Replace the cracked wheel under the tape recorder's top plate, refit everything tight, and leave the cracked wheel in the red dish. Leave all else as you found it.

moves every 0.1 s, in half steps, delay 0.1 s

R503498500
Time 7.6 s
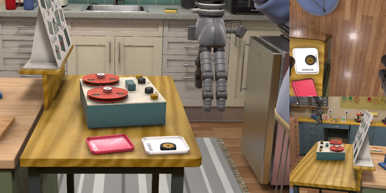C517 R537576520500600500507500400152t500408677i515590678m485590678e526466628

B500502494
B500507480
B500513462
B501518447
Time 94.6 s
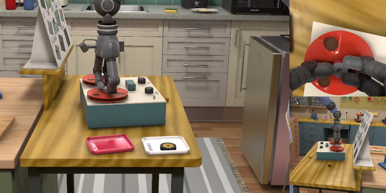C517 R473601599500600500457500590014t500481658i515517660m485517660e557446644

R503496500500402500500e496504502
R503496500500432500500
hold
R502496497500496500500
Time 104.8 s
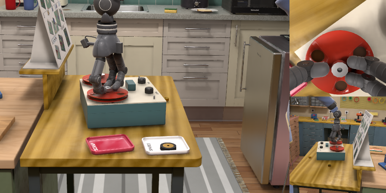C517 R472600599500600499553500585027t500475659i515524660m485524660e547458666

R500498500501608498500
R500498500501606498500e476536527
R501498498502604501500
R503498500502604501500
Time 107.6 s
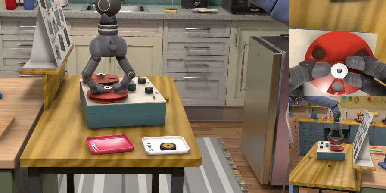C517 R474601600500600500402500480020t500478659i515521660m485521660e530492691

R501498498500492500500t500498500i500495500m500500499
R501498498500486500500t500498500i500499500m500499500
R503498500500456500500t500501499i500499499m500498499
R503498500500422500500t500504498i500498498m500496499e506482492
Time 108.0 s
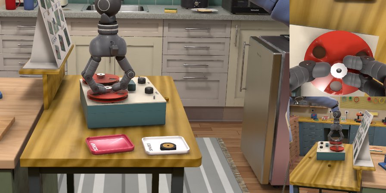C517 R473601600500600500405500470019t500477659i515518661m485519660e530491690

R503498500500404500500i500497498
R501496498500400500500t500504498i500496498m500496498e510472487
R500498500500400500500i500496498
R500496500500398500500e511472486
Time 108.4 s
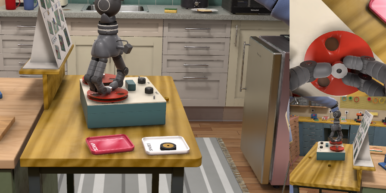C517 R473601600500600500445500416016t500479658i515518660m485518660e532486689

R500496500500396500500t500505498i500495498m500495498
R500496497500396500500e512470481
R500496497500396500500
R500496497500396500500e514470478
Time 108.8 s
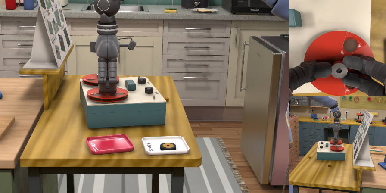C517 R473601600500600500517500401015t500480658i515517660m485517659e535480685

R500496497499396502500
R500496497499396502500e514470475
R500498497500396500500
R499498494500396500500e513468470
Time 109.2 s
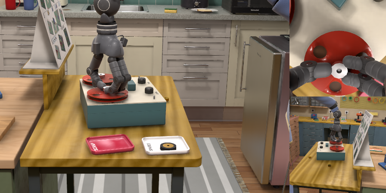C517 R472601600500600500580500440015t500480658i515517660m485517660e538473681

R499498494500396500500
R501496496500394500500
R501498496500392500500e517470465
R501498496500392500500
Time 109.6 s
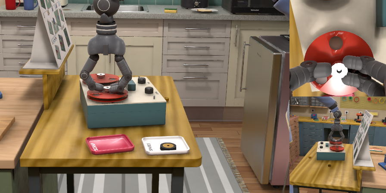C517 R472601600500600500599500512015t500480658i515517660m485517660e542466674

R502496494500392500500e518468461
R504496495498390499500
R504498495498390499500e519470459
R504498495499392502500
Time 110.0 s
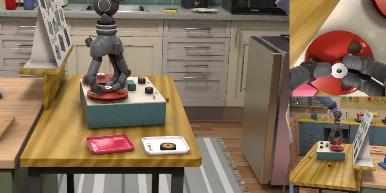C517 R472601599501600500561500579015t500480658i515517660m485517660e546458666

R505498496499392502500
R505498496500390500500e520476455
R504498498500390500500
R504498498500390500500
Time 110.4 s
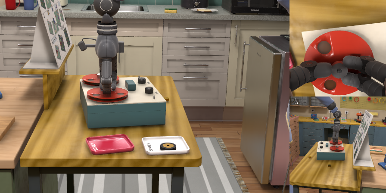C517 R473601599500600500487500599015t500480658i515517660m485517660e551452657

R504498498500392500500e519480449
R506498499500396500500
R506496499500404500500e510490467
R504498498500436500500
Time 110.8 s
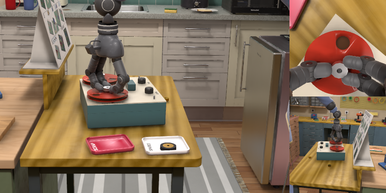C517 R473601599500600500422500562015t500480658i515518660m485517660e556447646

hold
R502498497500496500500
hold
Rt500503499i500496499
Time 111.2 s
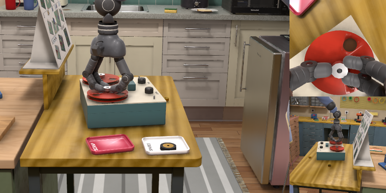C517 R473601599500600500411500545015t500480658i515518660m485518660e557446644

R502498497500504500500t500501500i500499500m500498500e489510517
R501498498500508500500t500499500i500501500m500501500e485514526
R501498498500508500500t500498500i500502500m500502500e484514528
R502498497500514500500t500497500i500503500m500503500e481518531
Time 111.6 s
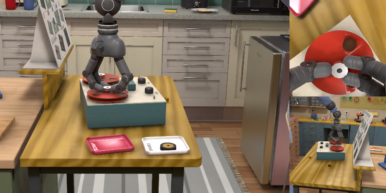C517 R473601599500600500412500547017t500479658i515519660m485519660e556447647

R501500496500546500500t500496500i500504500m500504500e459542577
R499498494502584501500m500504500e436576620
R498498499502604501500m500503499e440578608
R498498499500610500500m500501500
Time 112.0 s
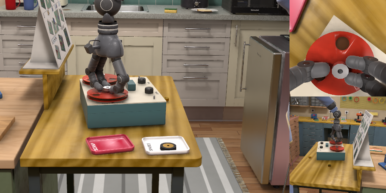C517 R473600599500600500438500579025t500475658i515523660m485523660e549455662

R499496494500608500500i500501500
R500496493503606500500
R500498497503604500500e476536525
R498500499500604500500
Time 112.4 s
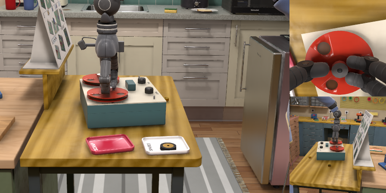C517 R473600599500600500512500599027t500475658i515523661m485524660e542465673

R499498502500604500500
R500498500500604500500e480538523
R501498498503604500500
R501496498503604500500
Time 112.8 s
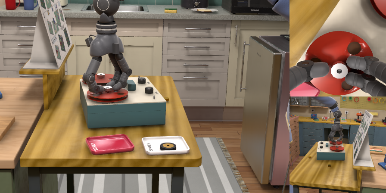C517 R472600599500600499577500564027t500475658i515524661m485524660e538472680

R500498500500606500500
R500500500500606500500e483536522
R502500501500602500500e488520509
R503496500502594501500
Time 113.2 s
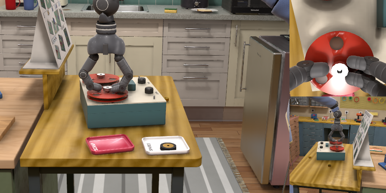C517 R472600600500600499600500493027t500475658i515524661m485524660e535479685

R503498500502590501500e490522510
R503500500500594500500
R503498500500600500500
R503498500500602500500e485534513
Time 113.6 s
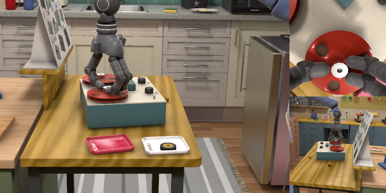C517 R472600600499600500573500432027t500475658i515524661m485524660e533483687

R504498498501600498500
R504496498501600498500
R505498496500600500500e489530511
R504498498502600501500
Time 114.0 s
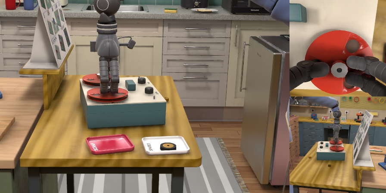C517 R473600600500600500508500400027t500475658i515524661m485524660e531490690

R505498496502598501500
R504500495500598500500e488530509
R504498495500600500500
R505498496500600500500e492520504
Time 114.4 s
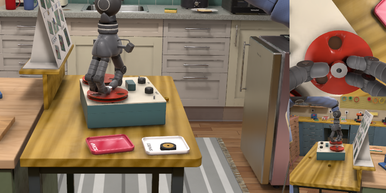C517 R473600600500600500441500419027t500475658i515524661m485524660e529495692

R504500495500596500500e501496496
R502498497500592500500e501494496
R502498497500568500500
R502500497500534500500
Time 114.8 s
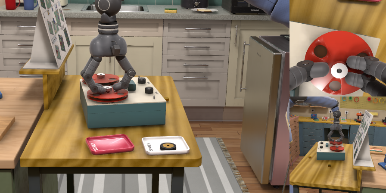C517 R474600600500600500403500475027t500475658i515524661m485524660e529496692

hold
hold
Rt500501500i500499500m500499500
R501496498502496501500t500505500i500495500m500495500e504490495
R501496498502494501500t500505500e508480493
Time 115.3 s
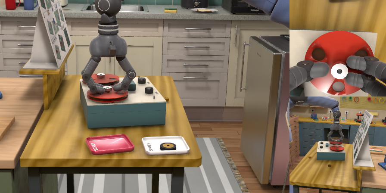C517 R474601600500600500402500482026t500475658i515523660m485523660e528497692

R502496497500492500500t500504500i500495500m500495500e509476492
R502498497500492500500t500499500i500494500m500495500e506482492
R501498498500492500500i500499500m500499500e501498498
R501498498500486500500t500501499i500499499m500498499e496512505
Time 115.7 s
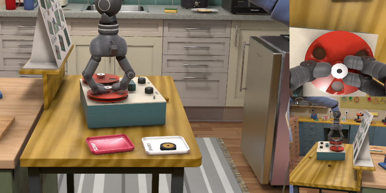C517 R473600600500600500403500478017t500479659i515518661m485519661e530492690

R503498500500456500500t500504498i500497498m500497498
R503498500500422500500i500497498
R501498498500404500500t500502499e508478493
R501498498500402500500t500502499
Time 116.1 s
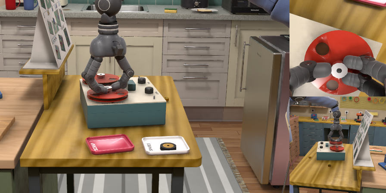C517 R473601600500600500414500449016t500479658i515518660m485518660e530491691

R500496500500402500500t500503498i500497498e510474490
R500498500500400500500i500496498m500497498
R500498500500398500500t500505498i500495498m500495498e511472486
R498496499500398500500
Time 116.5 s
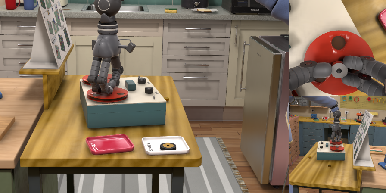C517 R473601600500600500469500405016t500479657i515518660m485518660e533486688

R498496499500398500500t500504499e512472481
R500496497500396500500
R500496497500396500500e511470479
R498498496500396500500
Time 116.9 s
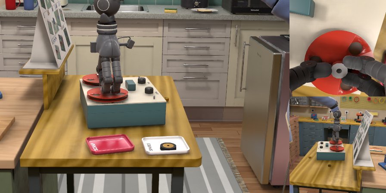C517 R473601600500600500542500409015t500480658i515517660m485517660e535479685

R500498497500396500500e513470477
R500498497500396500500
R501496496500396500500e514470473
R501498496500396500500
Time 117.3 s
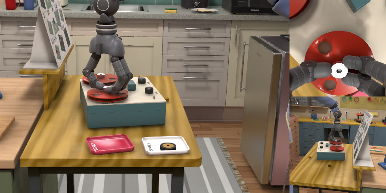C517 R472601600500600500593500463015t500480658i515517660m485517660e538472679

R501498496498396499500e516468469
R502498494498396499500
R502496494499392502500
R504498495499390502500e518470463
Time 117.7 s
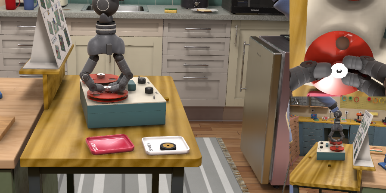C517 R472601600501600500593499537015t500480658i515517660m485517660e542465673

R502498497500392500500
R504496495500392500500
R504498495500392500500e519472459
R504498498500390500500
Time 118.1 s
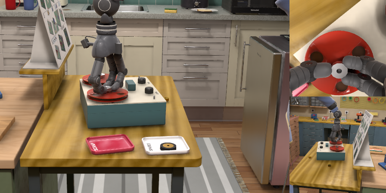C517 R473601599500600500540500592015t500480658i515517660m485517660e547458665

R504496498500390500500
R504496498498390499500e518476456
R504498498498392499500
R506498499500392500500
